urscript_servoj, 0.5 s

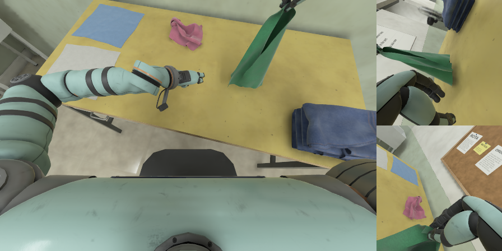R joints 116 99 -91 123 107 -47 36, 489 -233 1138, 22 13 -97, 82 50 26, 0, tips 13 32 105, 18 44 106, 3 42 106. L joints 62 46 -64 128 46 -60 32, 429 -18 929, 48 -15 -86, -17 95 -26, 30, tips 13 -18 105, 17 -61 105, 4 -61 106. Torso joints 230. Base. Head 0 63. Camera 125 -1 1325, 32 0 -95, 0 -100 0
servoj([2.0175, 1.7196, -1.5933, 2.1424, 1.8659, -0.8177, 0.6208]) # right
rq_move(255) # right
set_thumb([0.013, 0.032, 0.105]) # right
set_index([0.018, 0.044, 0.106]) # right
set_middle([0.003, 0.042, 0.106]) # right
servoj([1.0900, 0.8076, -1.1152, 2.2365, 0.8026, -1.0423, 0.5661]) # left
rq_move(159) # left
set_thumb([0.013, -0.018, 0.105]) # left
set_index([0.017, -0.061, 0.105]) # left
set_middle([0.004, -0.061, 0.106]) # left
set_torso([0.230])
set_base([0.000, 0.000, 0.0000])
set_head([-0.0010, 1.1004])

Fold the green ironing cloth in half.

set_thumb([0.017, 0.067, 0.085]) # right
set_index([0.016, 0.020, 0.092]) # right
set_middle([0.005, 0.030, 0.098]) # right
servoj([1.0378, 0.7232, -1.1798, 2.2211, 0.5182, -0.9301, 0.3642]) # left
rq_move(158) # left
set_thumb([0.012, -0.018, 0.105]) # left
set_base([0.000, 0.000, 0.0002])
set_head([-0.0018, 1.0986])
